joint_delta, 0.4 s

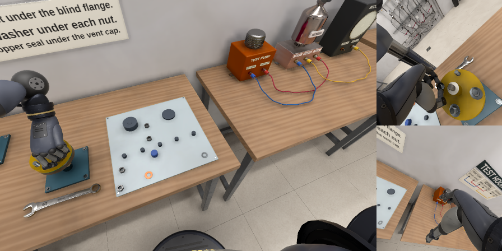R joints 132 59 -86 101 -86 98 -138, 479 -292 509, 0 0 -100, 100 0 0, 96, tips 15 -12 123, 21 106 124, 4 106 125, -13 107 122, -28 104 102. L joints 83 54 -95 87 109 -109 -142, 439 336 115, 0 0 -100, 100 5 0, 9, tips 18 -30 107, 18 -63 108, 6 -44 65, -10 -41 58, -22 -41 53. Torso joints 744. Camera 124 -13 602, 60 -10 -79, -17 -99 0

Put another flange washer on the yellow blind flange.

L491498499496494508496491t500497498i501505497m500500501r500500500l500500500
